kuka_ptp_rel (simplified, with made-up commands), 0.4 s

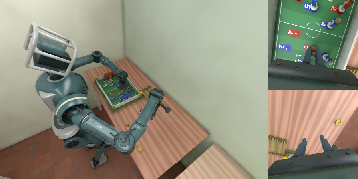R joints 90 67 -81 95 -89 99 -96, 461 -388 207, 0 0 -100, -84 -54 0, 46. L joints 86 14 -102 86 83 -91 163, 459 62 72, 0 25 -97, 100 0 0, 14. Torso joints 388. Base. Camera 100 -703 925, 38 58 -72, 84 -54 1

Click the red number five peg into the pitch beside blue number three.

R: PTP_REL {A1 -0.02, A2 -0.14, A3 -0.03, A4 -0.20, A5 -0.02, A6 0.00, A7 -0.06}
L: PTP_REL {A1 -1.34, A2 0.04, A3 -0.43, A4 -0.62, A5 -1.09, A6 1.38, A7 -0.28}
L: GRIP(0.1)
